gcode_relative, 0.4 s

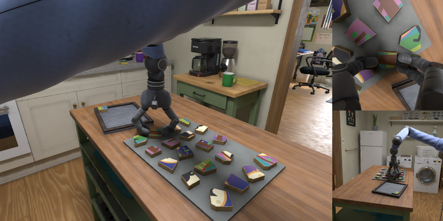R 666 -44 25, -1 2 -100, -71 70 2, 46, tips 0 -35 159, 15 34 160, -15 34 161. Base. Camera 259 -584 403, 60 70 -39, 76 -65 0

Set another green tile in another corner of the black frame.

G91 G1 X0.8 Y0.1 Z-0.2 A0.0 B0.0 C0.0 S30.5
M100 (thumb) 0.0 10.2 0.0
M100 (index) 0.0 -5.1 0.1
M100 (middle) 0.0 -7.0 0.1
